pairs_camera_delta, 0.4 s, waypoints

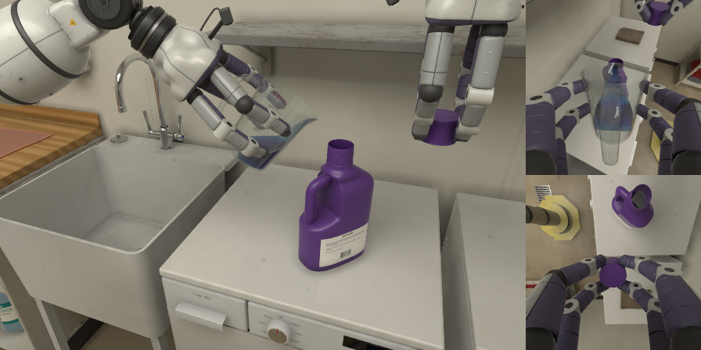R 281 -84 588, 2 87 49, 36 -46 81, 27, tips 30 -27 234, 29 26 234, -29 19 233, -29 -20 233. L 9 -101 731, 76 55 33, 1 51 -86, 106, tips 30 66 234, 29 -66 234, -29 -63 235, -29 63 235. Camera 597, -2 -87 -49

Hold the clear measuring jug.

R: position x=-1 y=+0 z=+0 rotation rx=-0.2 ry=+0.0 rz=-0.1 grip=-15 thumb thumb_x=-3 thumb_y=+24 thumb_z=-10 index index_x=+9 index_y=-36 index_z=-17 middle middle_x=+7 middle_y=-19 middle_z=-8 ring ring_x=+9 ring_y=+21 ring_z=-9 | L: position x=-27 y=+15 z=+9 rotation rx=-0.9 ry=+6.9 rz=-11.2 grip=-15 thumb thumb_x=+0 thumb_y=-14 thumb_z=-1 index index_x=-2 index_y=+21 index_z=-2 middle middle_x=-2 middle_y=+21 middle_z=-3 ring ring_x=-2 ring_y=-21 ring_z=-3
